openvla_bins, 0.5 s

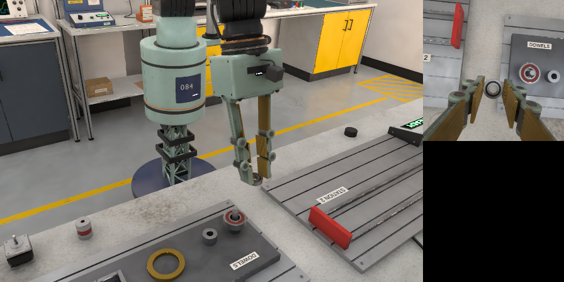R 92 59 707, 12 95 29, -86 25 -45, 33. Camera 1389, 3 -86 -51

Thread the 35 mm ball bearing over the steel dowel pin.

97 159 87 127 129 130 0
